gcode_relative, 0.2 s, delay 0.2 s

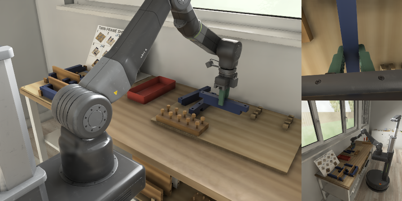R 685 -117 98, 0 1 -100, 100 -3 0, 24. Base. Camera -301 -527 609, 69 57 -44, 63 -78 0

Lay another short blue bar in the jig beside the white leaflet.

G91 G1 X-0.5 Y47.1 Z3.4 A0.0 B0.0 C0.0 S0.0
